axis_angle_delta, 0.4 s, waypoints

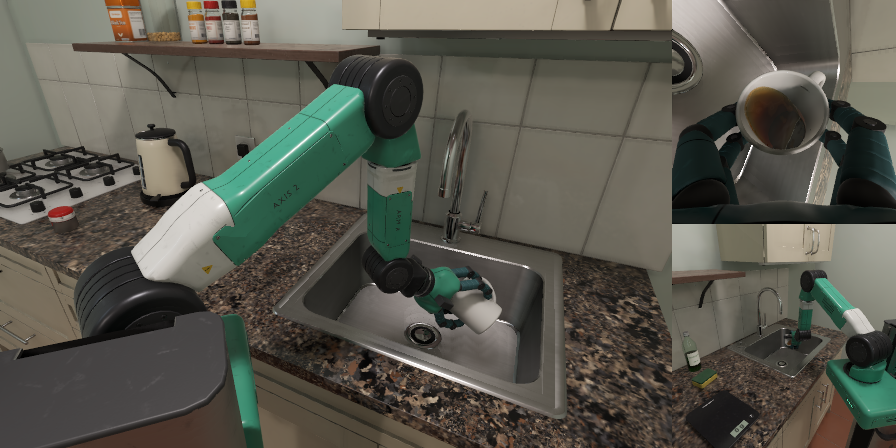R 200 -571 900, 4 -82 -58, -10 -58 81, 67, tips 19 -43 146, 18 41 146, -18 40 146, -18 -42 146. Camera -315 -108 1433, 84 -27 -47, -31 -95 0

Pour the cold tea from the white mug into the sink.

position: 0.1 -0.9 0.6; rotation: -0.41 0.91 -0.03 25.6; gripper: 5.3; thumb: 0.0 2.6 -0.5; index: 0.0 -4.2 -1.2; middle: 0.0 -4.2 -1.3; ring: 0.0 4.4 -1.3
